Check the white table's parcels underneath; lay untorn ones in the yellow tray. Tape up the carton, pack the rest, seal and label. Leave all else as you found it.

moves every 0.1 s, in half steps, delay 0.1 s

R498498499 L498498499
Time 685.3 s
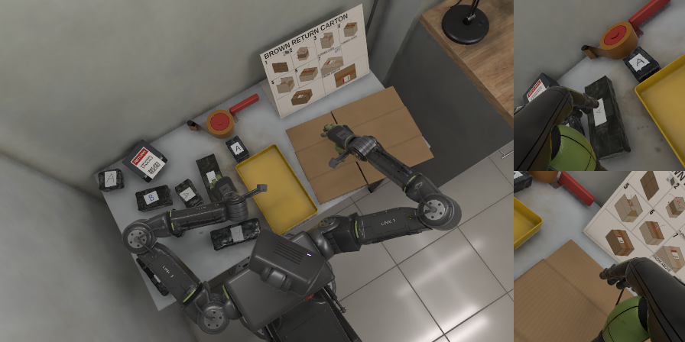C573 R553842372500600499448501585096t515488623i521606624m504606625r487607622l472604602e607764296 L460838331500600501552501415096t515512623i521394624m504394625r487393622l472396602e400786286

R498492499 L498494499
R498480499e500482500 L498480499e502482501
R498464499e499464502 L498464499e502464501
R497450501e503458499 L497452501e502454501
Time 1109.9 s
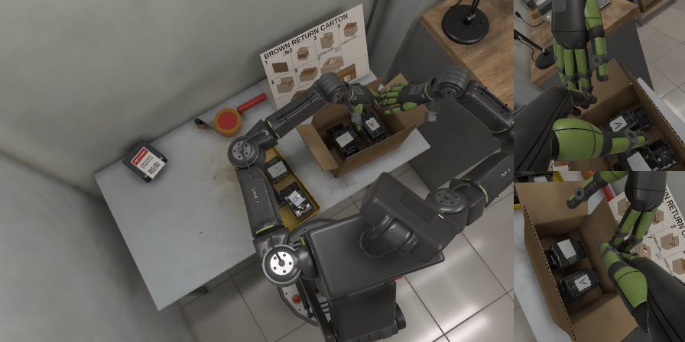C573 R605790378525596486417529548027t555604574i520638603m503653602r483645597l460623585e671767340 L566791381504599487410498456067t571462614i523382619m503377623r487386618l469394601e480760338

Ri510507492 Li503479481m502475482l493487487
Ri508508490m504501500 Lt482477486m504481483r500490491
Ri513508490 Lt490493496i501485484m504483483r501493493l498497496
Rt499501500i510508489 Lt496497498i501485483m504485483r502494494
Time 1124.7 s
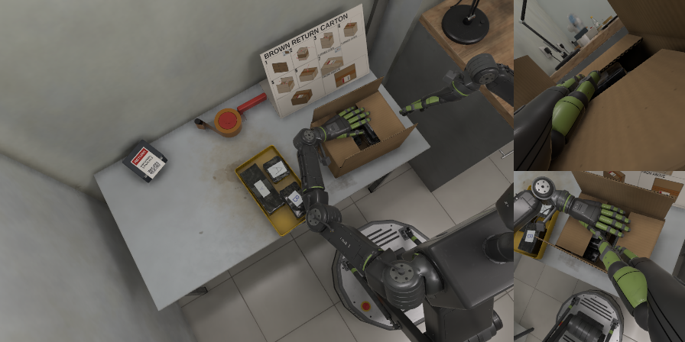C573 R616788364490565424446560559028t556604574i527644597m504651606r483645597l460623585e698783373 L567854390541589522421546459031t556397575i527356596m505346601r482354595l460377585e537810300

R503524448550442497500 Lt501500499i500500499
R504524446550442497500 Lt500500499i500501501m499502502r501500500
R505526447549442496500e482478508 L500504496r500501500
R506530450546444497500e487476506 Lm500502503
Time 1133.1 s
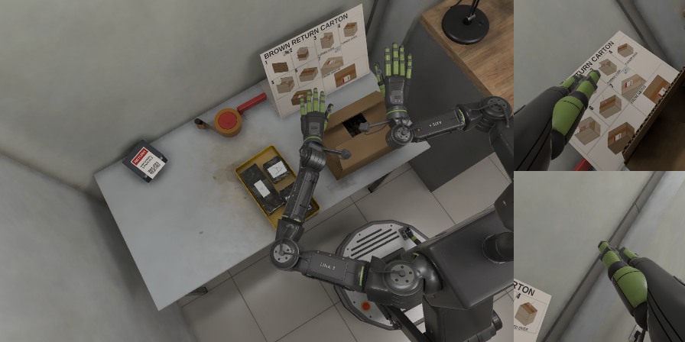C573 R588788413498553585499415553030t556604574i527644597m504653602r483643601l460623585e665787374 L536818388503588546493547412029t556396574i527357597m504347602r482355598l460377585e508793272

hold
R503498499
R504498500
R506498501
hold
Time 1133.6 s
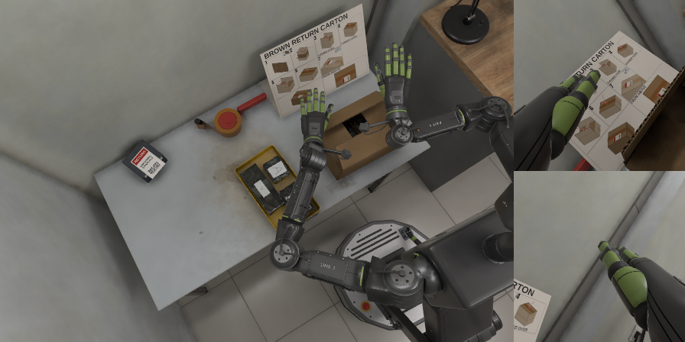C573 R589789413498553585499415553030t556604574i527644597m504653602r483643601l460623585e665787374 L536818388503588547493547412029t556396574i527357597m504347602r482355598l460377585e508793272

hold
hold
Rt504498501i500499501r499502498
Rt523479510i498496504m500497502r500502498
Rt529447526i496492507m500492505r502497502l502501499
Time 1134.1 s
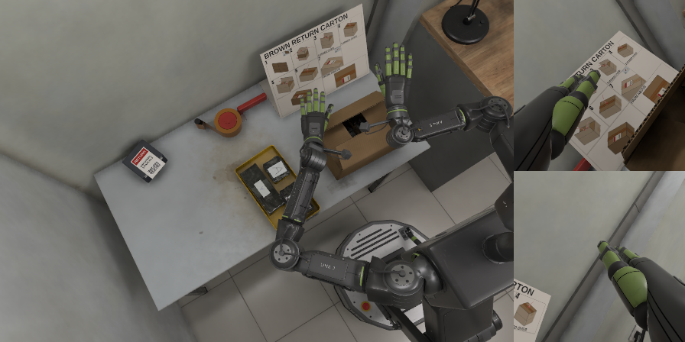C573 R589789413498553585499415553030t558602574i527643598m504653602r483643600l460623585e666787374 L536818388503588547493547412029t556396574i527357597m504347602r482355598l460377585e508793271

Rt508415538i495489508m500482506r503493504l505502499
Rt465398532m500483503r504488505l508502499
Rt435411510i498494503m500490500r503494500l507501499
Rt447444494m500495499
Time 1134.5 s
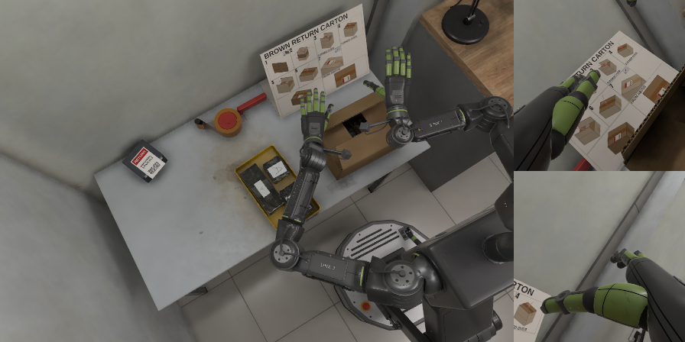C573 R589789413498553585499415553096t561504618i521632606m504634609r486633605l467625584e666787374 L536818388503588547493547412029t556396574i527357597m504347602r482355598l460377585e508793271

Rt468473488r501498500
Rt492490493r500498501l501502498
Rt496497496
Rt496499498 B503505503
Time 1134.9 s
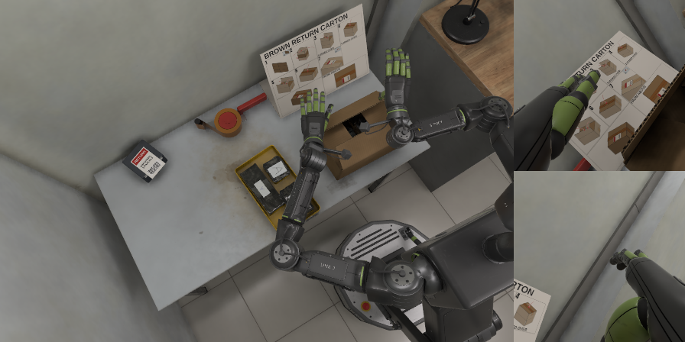C573 R589789413498553585499415553096t518464608i521629607m504631608r488631604l469624585e666787374 L536818388503588547493547412029t556396574i527357597m504347602r482355598l460377585e508793272

Rt497500499 B507512507
B512520512
B517528517
B521535522
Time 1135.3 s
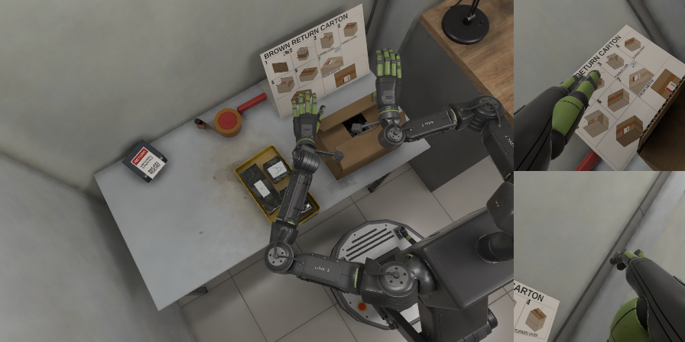C573 R579789413496553585498415553096t515464606i521629607m504631608r487631604l469625584e658787375 L526818386502589547496547412029t556396574i527357597m504347602r482355598l460377585e502793270

B525541526
B528547529
B530552531
B531555533
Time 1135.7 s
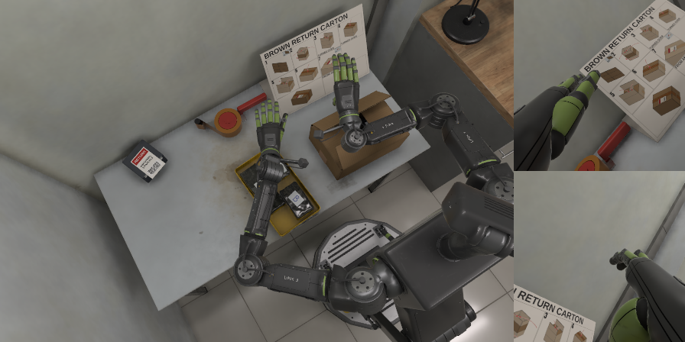C573 R544789409489553584493415552096t515464606i521629607m504631608r487631604l469625584e629787378 L494818378498589546503547412029t556396574i527357597m504347602r482355598l460377585e482793261

B533557535
B534559536
B534560536
B533558536
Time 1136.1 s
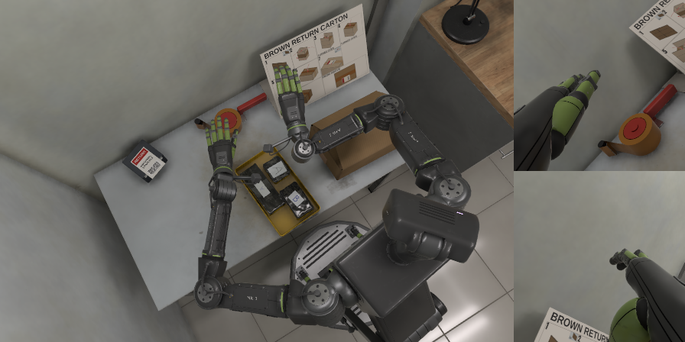C573 R500789400480553582488415551096t515464606i521629607m504631608r487631604l469625584e588787378 L453818364493588546513547412029t556396574i527357597m504347602r482355598l460377585e454793246

B532556535
B531553533
B529549529
B525543526
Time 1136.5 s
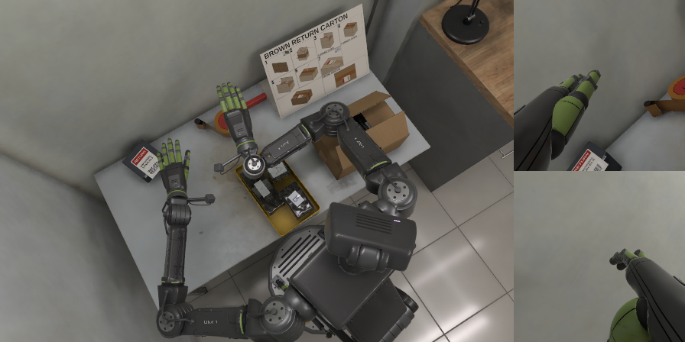C573 R458789386472553580482415550096t515464606i521629607m504631608r487631604l469625584e548787374 L416818345489588545522547414029t556396574i527357597m504347602r482355598l460377585e429793228

B522537523
B518530519
B514523514
B509515509
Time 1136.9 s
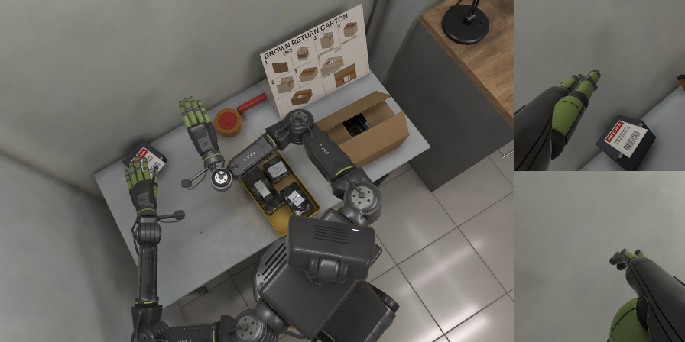C573 R432789376467553578479415548096t515464606i521629607m504631608r487631604l469625584e521787369 L393818332486588544527547416029t556396574i527357597m504347602r482355598l460377585e413793215

B504507505
hold
hold
R503498499
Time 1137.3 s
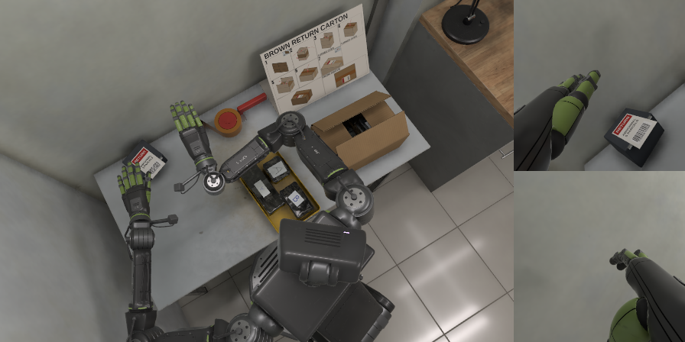C573 R429789373465553578479415548096t515464606i521629607m504631608r487631604l469625584e515787368 L390818329485588544528547416029t556396574i527357597m504347602r482355598l460377585e409793212

hold
hold
hold
hold
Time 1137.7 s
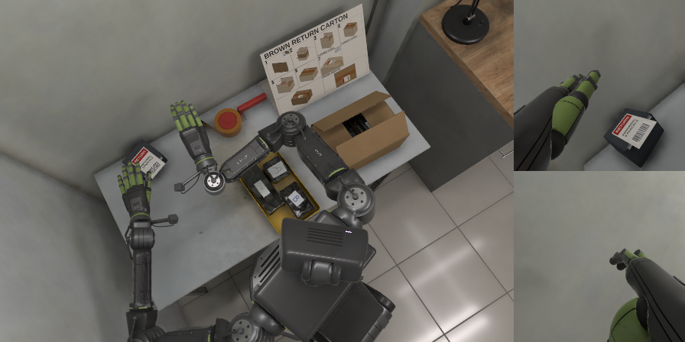C573 R428789373465553578478415548096t515464606i521629607m504631608r487631604l469625584e514787367 L389818329485588544528547416029t556396574i527357597m504347602r482355598l460377585e409793212

hold
R511512509492502498500t500505505i500492507m500491507r500491507l502493508
R520530521484502495500t500512510i500488510m500487510r500488510l503489511
R532552533473504491500i500488510m500488510r500488510l502489511
